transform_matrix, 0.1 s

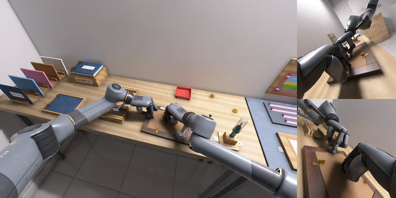R 567 -88 875, 32 32 -89, 81 39 43, 0, tips 24 44 81, 24 48 124, 6 43 75, -13 41 67. L 571 -19 880, -14 -46 -87, 1 88 -47, 0, tips 23 -43 81, 23 -46 123, 6 -44 75, -13 -40 67. Base. Head 0 45. Camera 126 1 1436, 71 0 -70, 0 -100 0
right matrix: -0.487 0.812 0.322 0.567 0.863 0.392 0.317 -0.088 0.131 0.433 -0.892 0.875; gripper: 0.000; thumb: 0.024 0.044 0.081; index: 0.024 0.048 0.124; middle: 0.006 0.043 0.075; ring: -0.013 0.041 0.067
left matrix: -0.990 0.008 -0.143 0.571 0.074 0.883 -0.464 -0.019 0.122 -0.469 -0.874 0.880; gripper: 0.000; thumb: 0.023 -0.043 0.081; index: 0.023 -0.046 0.123; middle: 0.006 -0.044 0.075; ring: -0.013 -0.040 0.067
base: 0.000 0.000 0.000
head: 0.001 0.781

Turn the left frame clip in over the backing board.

right matrix: -0.479 0.824 0.301 0.567 0.868 0.393 0.304 -0.091 0.132 0.407 -0.904 0.857; thumb: 0.024 0.043 0.080; index: 0.023 0.038 0.120; middle: 0.006 0.044 0.075; ring: -0.013 0.040 0.068
left matrix: -0.990 0.004 -0.140 0.578 0.069 0.883 -0.465 -0.020 0.122 -0.470 -0.874 0.879; thumb: 0.024 -0.044 0.081; index: 0.023 -0.052 0.125; ring: -0.013 -0.040 0.068
head: 0.002 0.780
